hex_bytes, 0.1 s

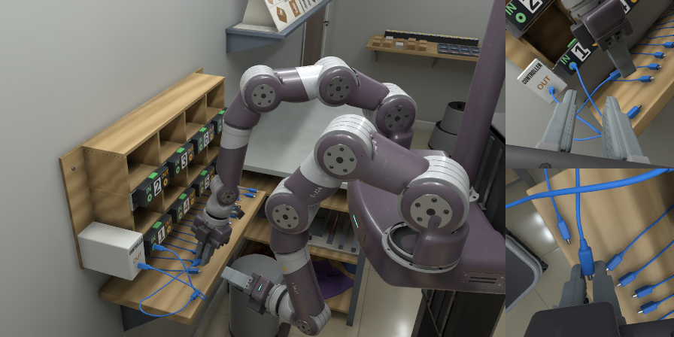R -111 811 957, -27 96 -5, -79 -19 58, 12. L -28 757 830, -80 8 60, 40 81 42, 30. Base. Camera 902, 2 48 88, 100 -3 0

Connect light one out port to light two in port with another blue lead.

7FE80D7E677A8C16CCFFF7FF801805800800800AEF800800800
